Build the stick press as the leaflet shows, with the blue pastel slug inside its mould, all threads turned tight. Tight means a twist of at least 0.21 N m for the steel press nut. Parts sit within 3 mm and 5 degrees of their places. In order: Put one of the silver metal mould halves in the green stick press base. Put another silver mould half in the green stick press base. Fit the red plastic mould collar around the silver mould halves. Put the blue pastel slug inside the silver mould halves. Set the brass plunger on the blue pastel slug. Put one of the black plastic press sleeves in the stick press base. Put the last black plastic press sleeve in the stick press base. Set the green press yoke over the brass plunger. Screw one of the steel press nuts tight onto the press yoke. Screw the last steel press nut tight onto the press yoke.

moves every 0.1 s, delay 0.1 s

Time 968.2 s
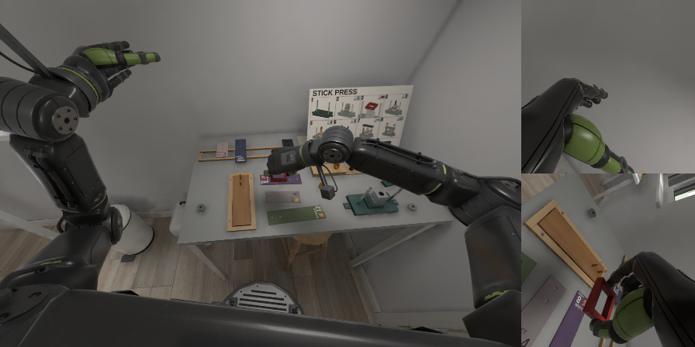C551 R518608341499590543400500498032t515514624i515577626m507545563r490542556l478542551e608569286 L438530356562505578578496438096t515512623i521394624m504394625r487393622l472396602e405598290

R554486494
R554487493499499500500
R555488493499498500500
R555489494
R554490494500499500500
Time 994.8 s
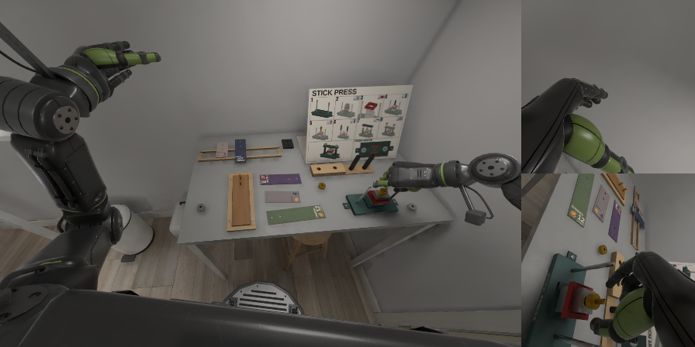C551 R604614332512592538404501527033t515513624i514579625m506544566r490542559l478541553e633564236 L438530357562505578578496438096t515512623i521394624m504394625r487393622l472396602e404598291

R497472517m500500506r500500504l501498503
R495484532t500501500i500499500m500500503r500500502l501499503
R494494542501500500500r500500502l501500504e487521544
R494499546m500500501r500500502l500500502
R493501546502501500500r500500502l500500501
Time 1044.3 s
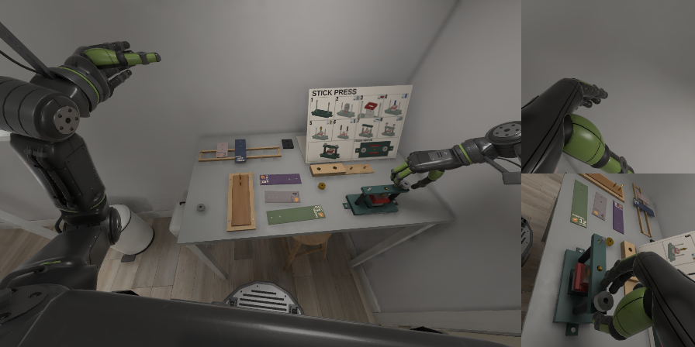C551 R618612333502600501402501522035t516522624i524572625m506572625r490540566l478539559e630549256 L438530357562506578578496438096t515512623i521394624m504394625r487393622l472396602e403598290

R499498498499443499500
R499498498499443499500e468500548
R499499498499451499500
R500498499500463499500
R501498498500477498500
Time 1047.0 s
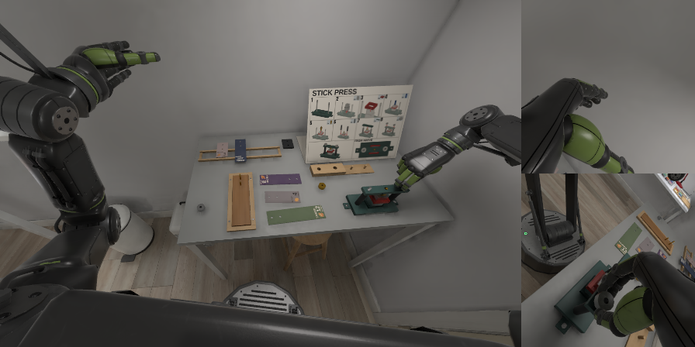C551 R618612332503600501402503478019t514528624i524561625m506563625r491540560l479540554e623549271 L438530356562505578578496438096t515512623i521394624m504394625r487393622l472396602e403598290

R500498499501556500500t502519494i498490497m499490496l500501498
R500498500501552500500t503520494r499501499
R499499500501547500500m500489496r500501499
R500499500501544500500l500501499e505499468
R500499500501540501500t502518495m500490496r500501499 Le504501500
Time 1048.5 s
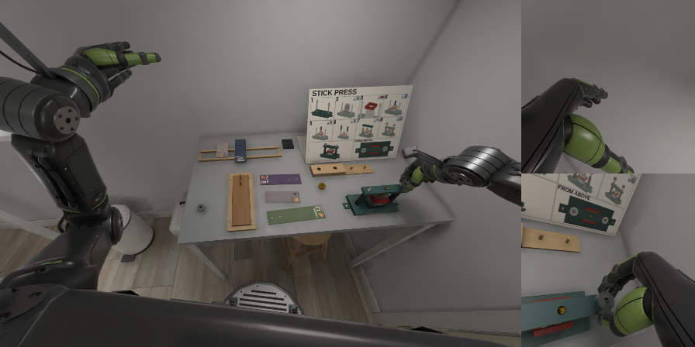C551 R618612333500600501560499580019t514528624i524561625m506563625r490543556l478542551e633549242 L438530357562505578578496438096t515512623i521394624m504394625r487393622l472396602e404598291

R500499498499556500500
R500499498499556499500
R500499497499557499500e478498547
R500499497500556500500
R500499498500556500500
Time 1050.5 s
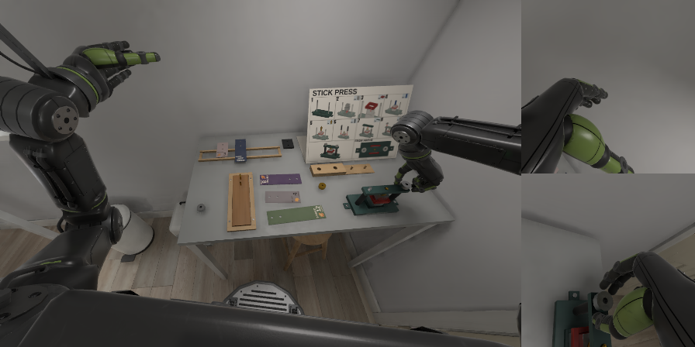C551 R619612332501600501595499468035t515521625i524571626m506571626r490542558l478541552e622540273 L438530356562505578578496438096t515512623i521394624m504394625r487393622l472396602e404598290

R499499500500448500500l500499504
R499498499501447500500r500499505
R499498499501447500500l500501503
R500499499500450500500l501500502
R500499500500452500500
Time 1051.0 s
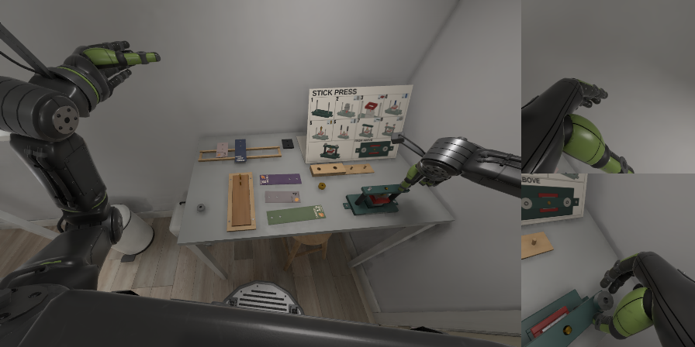C551 R619612333501600500578499563036t515521625i524572626m506572626r490540565l478539558e632544249 L438530356562505578578496438096t515512623i521394624m504394625r487393622l472396602e404598291

R500498500501456501500
R500498500501462501500
R500499499500465501500
R499499499500466501500
R500498500501467500500
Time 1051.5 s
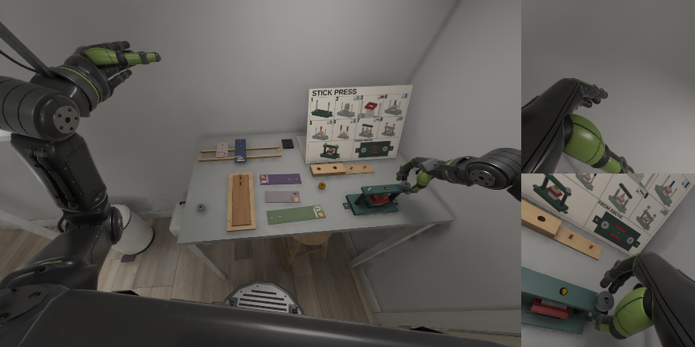C551 R619613333502600500509500600036t515521625i524572626m506572626r490540566l479539560e634549236 L438530357562505578578496438096t515512623i521394624m504394625r487393622l472396602e404598291

R500498500501467500500
R500498499500466500500
R500498499500464500500
R499498499500463500500
R498498499500458500500e495505530 Le500499500
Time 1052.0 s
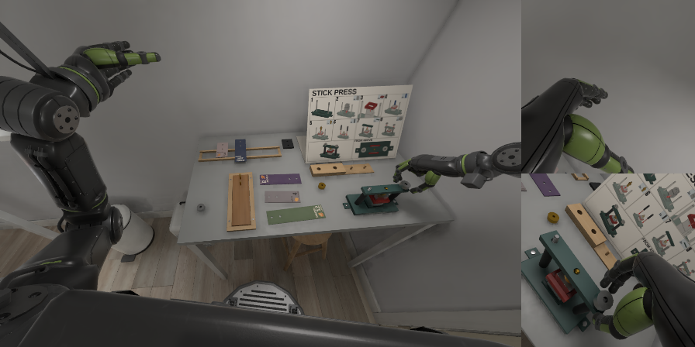C551 R619612333502600500447501585036t515521625i524572626m506572626r490540566l479539560e633548240 L438530357562505578578496438096t515512623i521394624m504394625r487393622l472396602e404598291

R498499499500452500500
R498500499500448500500
R498498499500447500500
R499498499500447500500e477501553
R499499499500447499500
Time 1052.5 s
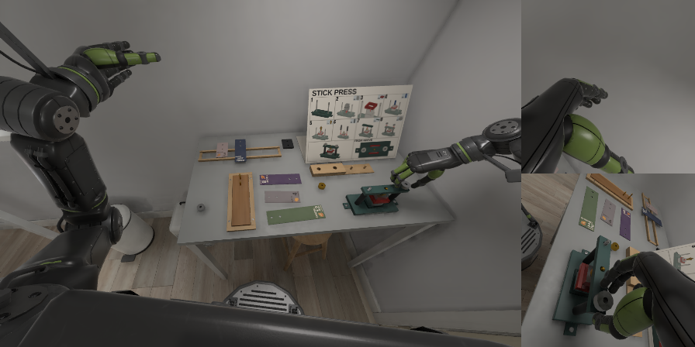C551 R618613332501600501401501512036t515521625i524572626m506572626r490540566l479539560e628551261 L438530357562506578578496438096t515512623i521394624m504394625r487393622l472396602e404598291

R499498498500455499500e474497541 Le500499500
R499498498499466499500
R500497499499479498500
R500499498
R501499498500499499500
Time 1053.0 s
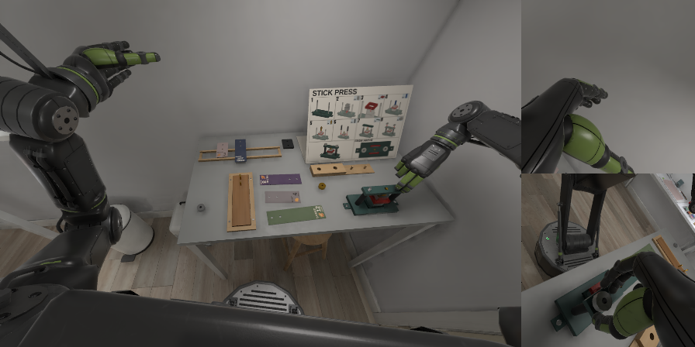C551 R618612332501600501418501442036t515521625i524572626m506572626r490540566l479539560e618550279 L438530356562505578578496438096t515512623i521394624m504394625r487393622l472396602e404598290

hold
hold
hold
Rt500506500i500494500m500494500
R498499499
Rt500506500i500494500m500494500
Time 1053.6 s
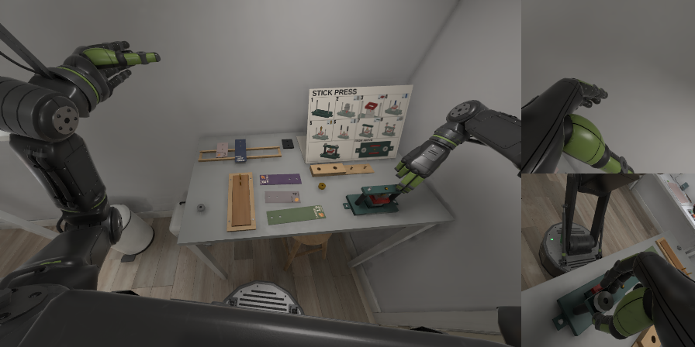C551 R618612332502600501419502442034t515522625i524571626m506571626r490540566l479539560e617550279 L438530356562505578578496438096t515512623i521394624m504394625r487393622l472396602e404598290

Ri500494500m500494500
Rt500501500i500494500m500494500
Ri500494500m500494500
Rt500504499i499498499m500498499
Rt501512497i499495498m500496498r500500499l500500499
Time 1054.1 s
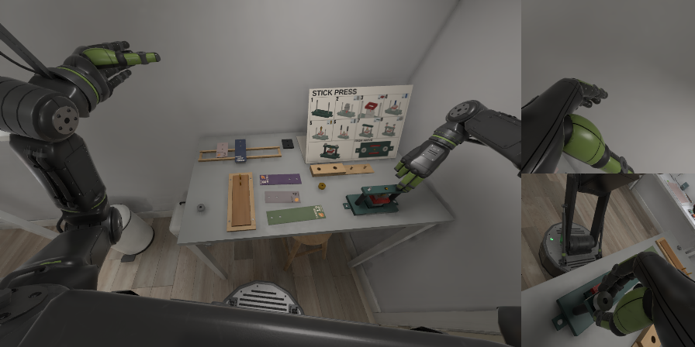C551 R618612332502600501419502442022t515525625i524563626m507563626r490540566l479539560e617550279 L438530356562505578578496438096t515512623i521394624m504394625r487393622l472396602e404598290

Rt502520494i498493497m499493496r500500497l500500497
Rt502523493i498490497m499490496
R499498499500503500500r500500497l501500497
R499498499500513500500i499489497m500490496r500500497l501501497
R499499499500525500500r500500497
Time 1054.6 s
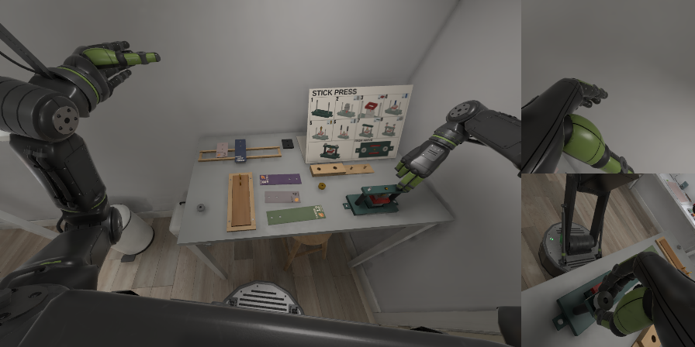C551 R618612332502600500418502443019t514528624i523562626m506562625r490540563l479539557e617550279 L438530356562505578578496438096t515512623i521394624m504394625r487393622l472396602e404598290

R499499499500539500500r500500497l500500498e520498470
R499498499501549500500r500500497l500500498
R499498499501552500500
R500499499501553500500e521497450 Le501500501
R499499499501553500500t504522494r499501498l500501499
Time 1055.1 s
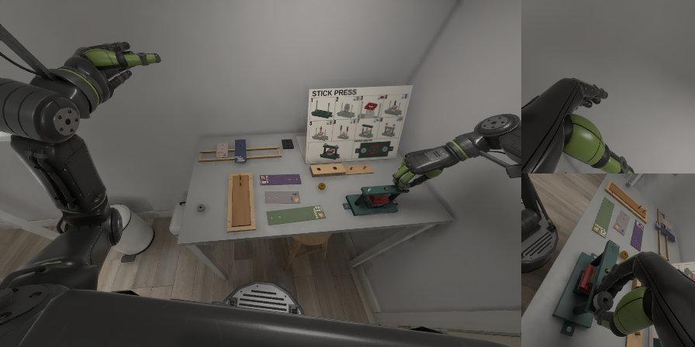C551 R618613332502600500401502514019t514528624i525561626m507562625r491540559l479540553e628550261 L438530356562505578578496438096t515512623i521394624m504394625r487393622l472396602e404598290

R499499499501552500500
R499499499501546500500
R499500499500540500500r500501499l500501499
R499500499500537500500
R498500499501535500500
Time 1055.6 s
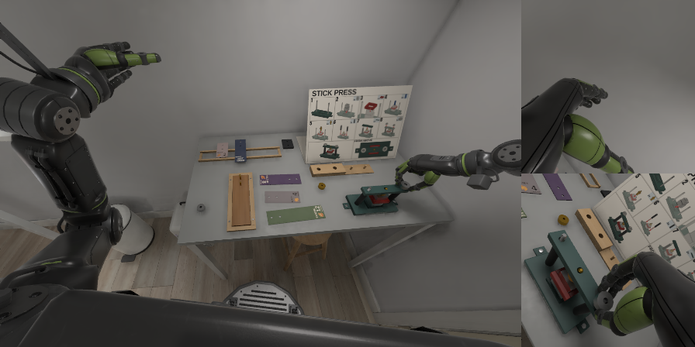C551 R619613333501600499450501587019t514528625i525561626m507562626r490541557l478541552e634550240 L438530357562505578578496438096t515512623i521394624m504394625r487393622l472396602e404598291

R498500499501534499500t505522493r500502499
R499500499500535499500
R499500499499536500500
R499500499500536499500
R499499499500539499500
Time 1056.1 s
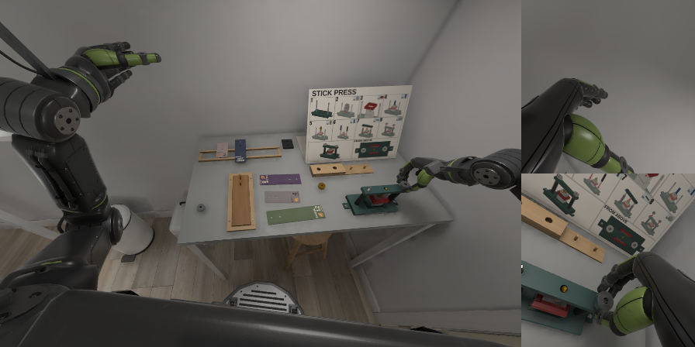C551 R619613333500600500515500599019t514528625i525561626m507562626r490543556l478541551e634550236 L438530357562505578578496438096t515512623i521394624m504394625r487393622l472396602e404598291

R499499499500545499500
R499500500500549499500e493495539
R499500500499552499500
R499499499499553499500e485494550
R499500499499553499500e482493549
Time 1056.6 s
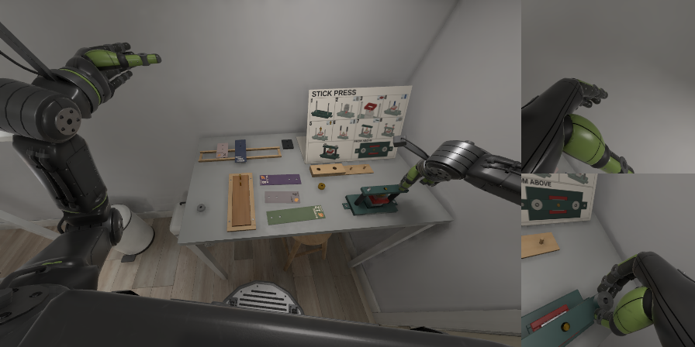C551 R619613333500600501584500554019t515528625i525562626m507562626r490543556l478541551e631549251 L438530357562505578578496438096t515512623i521394624m504394625r487393622l472396602e404599290

R499499499499553499500
R499499499499553499500
R499499500499553499500e478504538
R499499500499553500500e478500533
R499499499499549500500e479493528
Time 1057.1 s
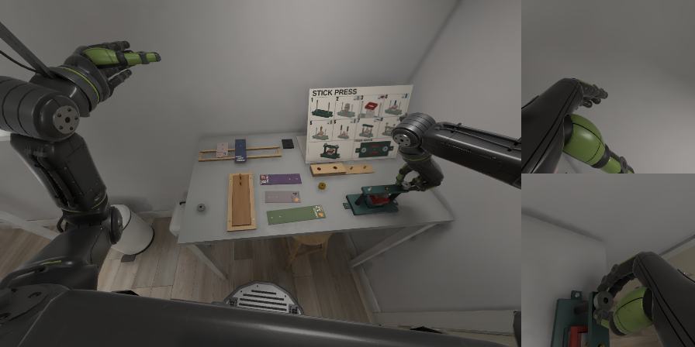C551 R619612333501600502590500457019t515528625i525562626m507562626r490543556l478541551e622548273 L438530357562505578578496438096t515512623i521394624m504394625r487393622l472396602e404598291

R499498499499539500500e482491523
R499498500499526500500e487492514
R499498499500512500500
hold
Rt504519494
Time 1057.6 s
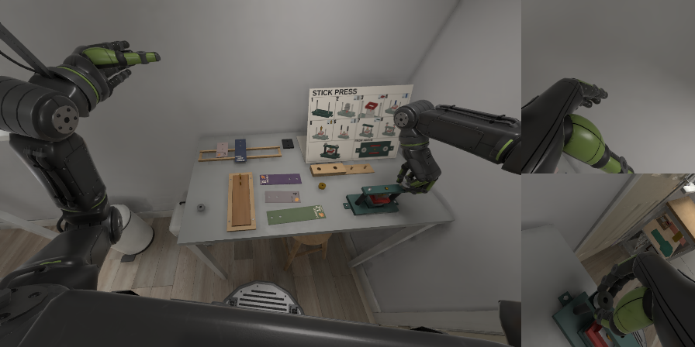C551 R618612332502600501549500413019t515528625i525562626m507563626r490543556l478541551e615544282 L438530356562505578578496438096t515512623i521394624m504394625r487393622l472396602e404598290

Rt503515496i498492497m499492497
Rt502509498i498495498m500495498
Rt500502500i500499500m500499500
R500499499500495500500t500498500i500501500m500502500
R500499499500485500500t500497500i501503500m500504500
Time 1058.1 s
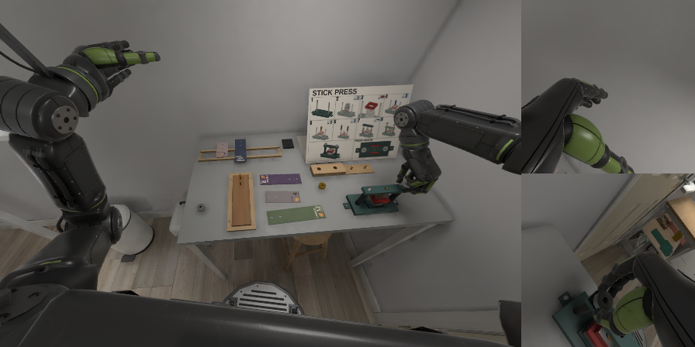C551 R618612332501600501549500413021t515527625i524563626m507563626r490543556l478541551e615544282 L438529356562505578578496438096t515512623i521394624m504394625r487393622l472396602e404598290

R500499499500472500500t500493499i500509499m500508499r500499501l500499501
R500499499500457500500t500493499i500510499m500509499r500497503l500499504e511490485
R500499499500448500500t500497500i499507500m500506500r500498506l500499503
R500499499500445500500i499502500m500502500r500499504l501499506
R500499499500444500500i499499500r500500503e521498464
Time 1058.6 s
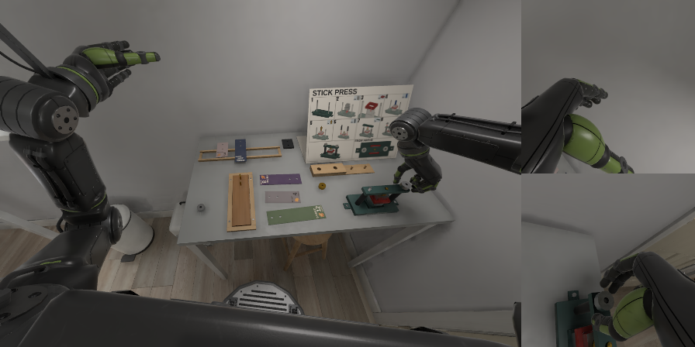C551 R619612333501600501591499458038t515520624i525573625m507572625r490540559l478540554e620541274 L438530356562505578578496438096t515512623i521394624m504394625r487393622l472396602e404598290

R500499499500444500500r500500502l501499504
R499499499500444500500t500501500r500500502l500500502
R500499499500444500500r500500502
R500499499501446500500r500500502l500500501
R500499499501452501500r500500502
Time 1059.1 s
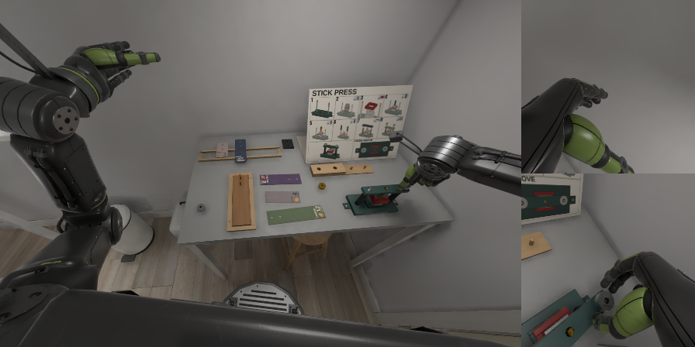C551 R618612333501600500580499560036t515521625i524572625m507572625r490540563l479539559e631544251 L438530356562505578578496438096t515512623i521394624m504394625r487393622l472396602e404598290

R500499499500456501500r500500502
R500498500501460500500
R500498500501464501500
R500499499500467501500
R501499499500468500500
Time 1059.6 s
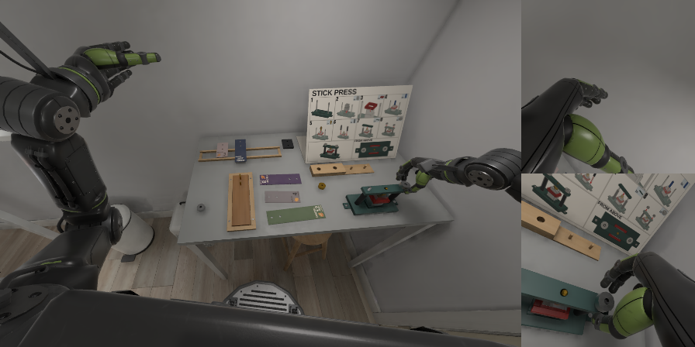C551 R618613333502600500510500600036t515522625i524572625m507572625r490540566l479539560e634549236 L438530357562505578578496438096t515512623i521394624m504394625r487393622l472396602e404598291

R501499500500468500500
R500498500500467500500
R499498499500466500500
R498498499500462500500e497505521 Le500501500
R499498499500457500500
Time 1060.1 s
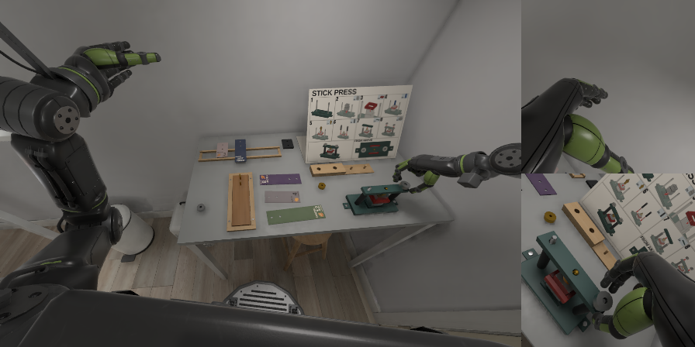C551 R619613333502600500450501587036t515522625i524572625m507572625r490540566l479539560e634548240 L438530357562505578578496438096t515512623i521394624m504394625r487393622l472396602e404598291

R499499499500453500500
R499498500501448500500
R498499499500445500500
R498499498499444500500
R499499498499449499500
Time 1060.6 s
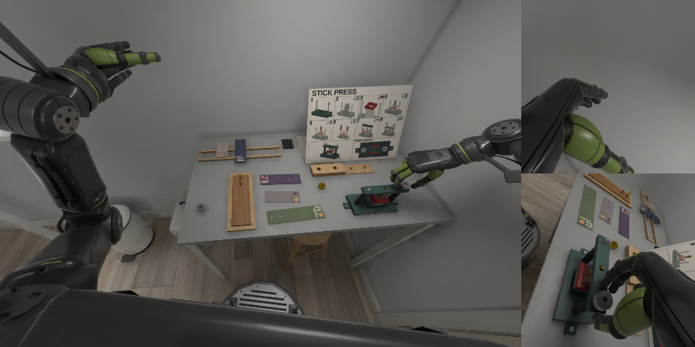C551 R618613333501600501401501513036t515522625i524572625m507572625r490540566l479539560e628552261 L438530357562506578578496438096t515512623i521394624m504394625r487393622l472396602e404598291

R499498499500460499500e478499537
R499498498499474499500
R500498498499488499500
hold
hold
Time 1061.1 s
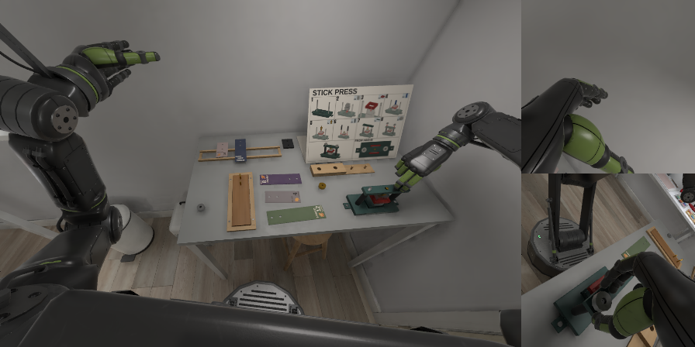C551 R618612332501600501412501452036t515522625i524572625m507572625r490540566l479539560e619552277 L438529356562505578578496438096t515512623i521394624m504394625r487393622l472396602e404598290

R500499499500500499500
Rt500506500i500495500m500495500
hold
R500499498m500495500
Ri500495500m500495500
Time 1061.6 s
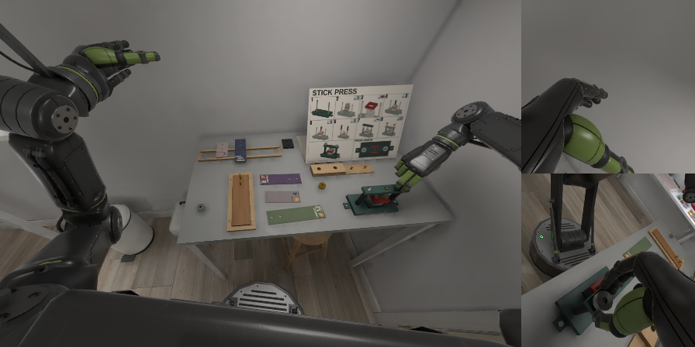C551 R618612332502600500413502452028t515525625i524569625m507569625r490540566l479539560e619552277 L438529356562505578578496438096t515512623i521394624m504394625r487393622l472396602e404598291

Rt500500499i500495500m500495500
Ri500495500m500495500
Ri500495500m500499500
R499499499t500505499i500499499m500498499
Rt501513497i499496498m499495497r500500498l500500498
Rt501519495i499494497m499492496r500500497l501500497
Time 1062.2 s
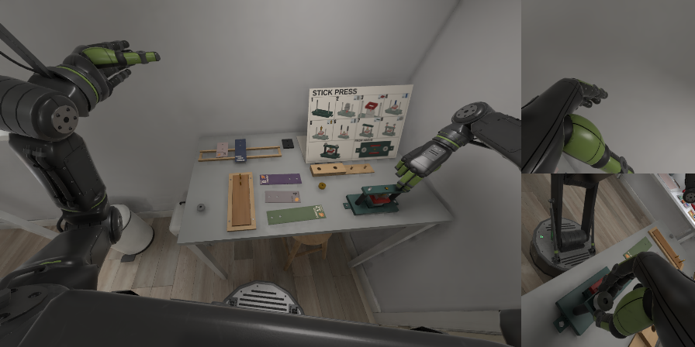C551 R618612332502600500413502452022t515526624i524563625m507564625r490540566l479539560e619552277 L438529356562505578578496438096t515512623i521394624m504394625r487393622l472396602e404598291

R499499499500505500500i499493498
R499499499500517499500r500500497l501501497
R499499499501531499500i499493498r500500497
R499499499501544500500m500492497l500500498e523496462
R500499499501552500500r500500497l500500498
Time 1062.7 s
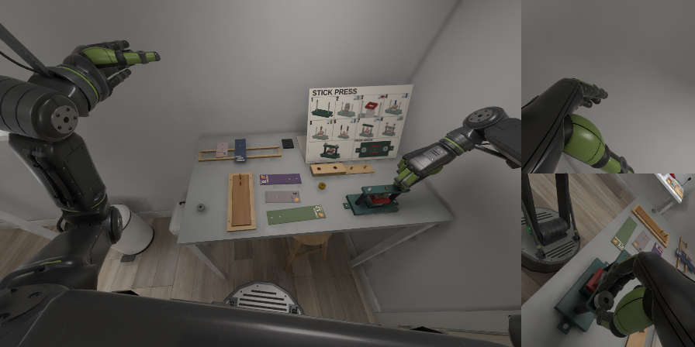C551 R619613332503600500401503484019t515528624i524563625m506563625r490540561l479540555e623552271 L438529356562505578578496438096t515512623i521394624m504394625r487393622l472396602e404598291

R500499500501556500500t502519495i498492498m500491497l500500498
R500499500501554500500r500501497l500501498
R500498500502550500500l500501498
R500499500502546500500t502516496i499492498m499492497
R500499500501542501500t502513496i499493498r499501499l500501498
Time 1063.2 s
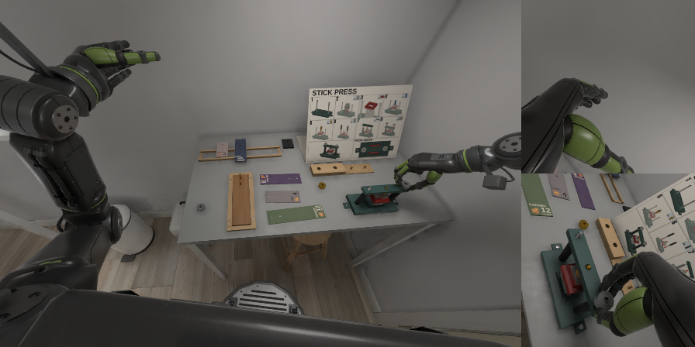C551 R619612333503600500432502574019t515529624i524563625m506564625r491541558l479541552e633551245 L438529357562505578578496438096t515512623i521394624m504394625r487393622l472396602e404598291

R500499500501537501500t502515496r499501499
R500500500501534500500t502517494i498492497m500491496
R500500500500534500500t501516495m500492497r500501499
R500500500500535500500t501518495r500502499
R500499500501535500500t501519495m500491497e500497503
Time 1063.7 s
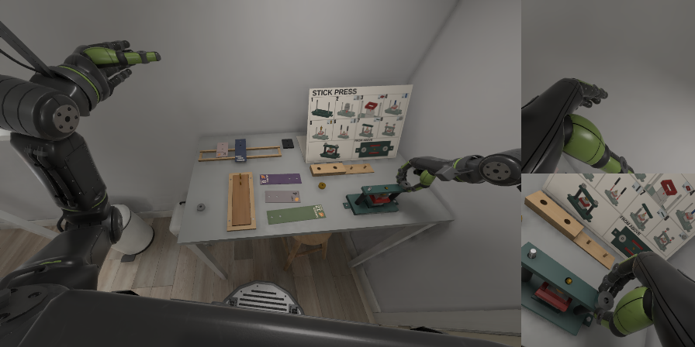C551 R619612333502600500494500600019t515528624i523562625m506563625r490542556l478542551e634551235 L438529357562505578578496438096t515512623i521394624m504394625r487393622l472396602e404598291

R501499499501536500500
R501499500500540500500t502519494
R501499500500544500500i499492498
R501500499500550499500
R501500499500554499500
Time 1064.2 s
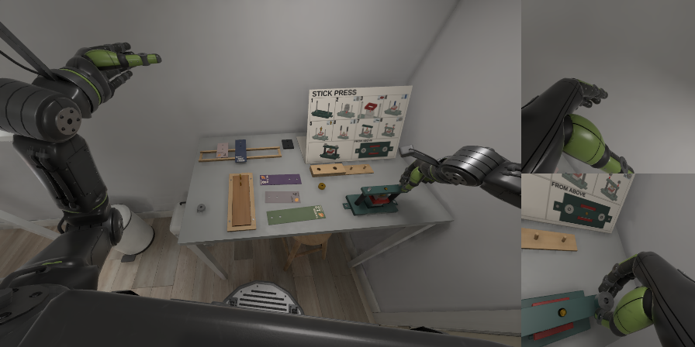C551 R619613333501600501564499577019t515528624i524562625m506563625r490543556l478542551e634551242 L438530357562505578578496438096t515512623i521394624m504394625r487393622l472396602e405598290

R501500499500556500500e486497550 Le500500501
R501500498500557500500
R501499498500558499500e480500547
R501499498500557500500
R501499498500557500500e478501538
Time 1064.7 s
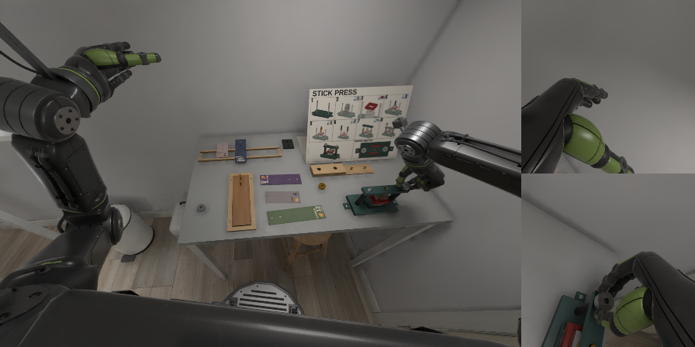C551 R619613333502600502598499481019t514528624i524562625m506563625r490543556l478542551e626551266 L438530357562505578578496438096t515512623i521394624m504394625r487393622l472396602e405598290

R500499498499556501500t504519494m499491496e477489534 Le500500500
R500499498499547501500e479483527
R500499498500535500500e484486519
R500498498500520500500
Rt504517495i499493498m500492497
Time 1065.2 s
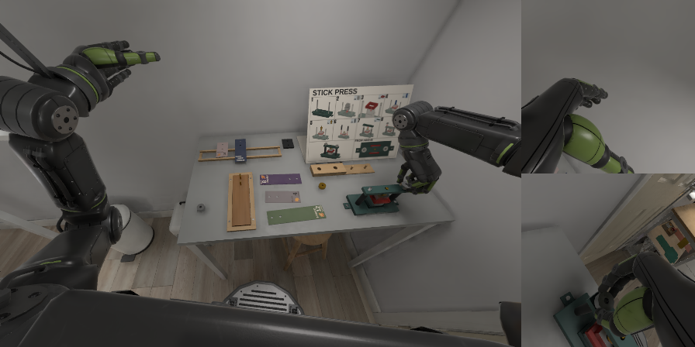C551 R619612332503600501551500414019t515528624i524562625m506563625r490543556l478542551e616545281 L438529356562505578578496438096t515512623i521394624m504394625r487393622l472396602e404598290

R500499498500501500500t503513496i499495498m500494497e498498502
Rt503515496m500493497e498497502
Rt503518495i498494498m500492497
Rt502516495i499494498m500493497
Rt501507498i500497499m500497499
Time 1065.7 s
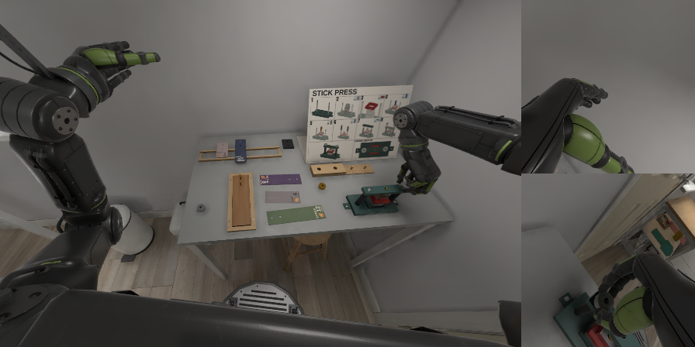C551 R619613332503600501548500413019t515528624i523562625m506563625r490543556l478542551e615545282 L438530356562505578578496438096t515512623i521394624m504394625r487393622l472396602e404598290

Rt500499500i501500500m500501500
Rt500497500i500503500m500503500
R500498499500499500500t500496500i500505500m500505500
R499499499500491500500t500494500i500509500m500508500r500498504l500499503
R499500499500479500500r500499503
R500499499500465500500t500498500r500498507l501498506
R500499499500454500500t500501500r500500504l500499503e513491482
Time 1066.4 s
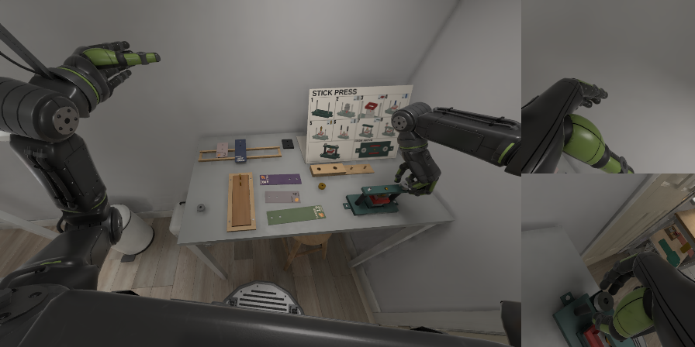C551 R619613332502600501562499421034t515521624i524570625m506571625r490542558l478541553e616544281 L438530356562505578578496438096t515512623i521394624m504394625r487393622l472396602e404598290

R500499499500448500500r500500504
R500499499499446500500r500500502l500500502
R500499499499446500500r500500502e520498464
R499499500500447500500
R499499499500447500500r500500502l500500502
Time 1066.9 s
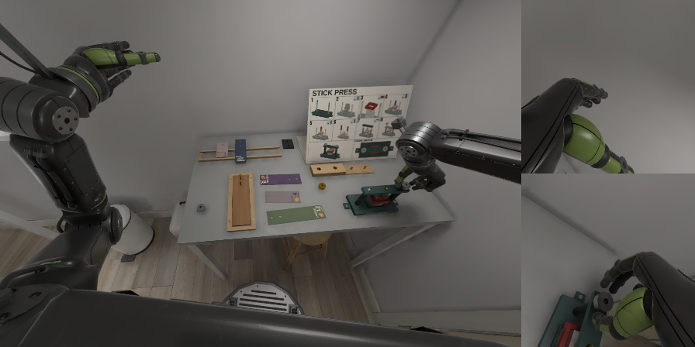C551 R619613333502600501600498506035t515522624i524572625m506572625r490541564l478540557e626541265 L438530356562505578578496438096t515512623i521394624m504394625r487393622l472396602e404598290

R500499499500447500500r500499501
R500499499500449500500r500499501
R500498499500452500500r500499501l501500501
R500498500500456501500
R500499500500461501500
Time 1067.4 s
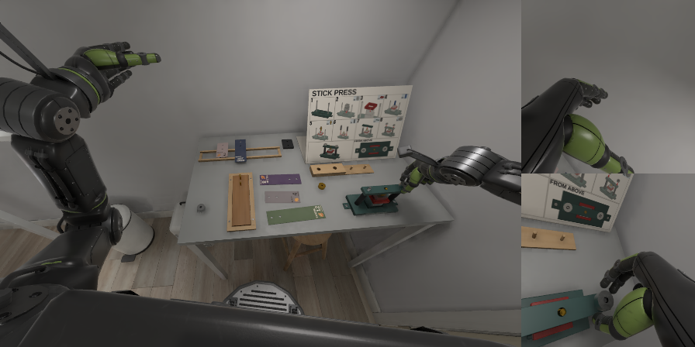C551 R619613333503600500550499587035t515522624i524572625m506572625r490541566l478540559e633547241 L438530357562505578578496438096t515512623i521394624m504394625r487393622l472396602e404598290

R500499500500465501500
R500499499500466501500
R500498499500466501500
R499498499500467500500
R499498499501467500500
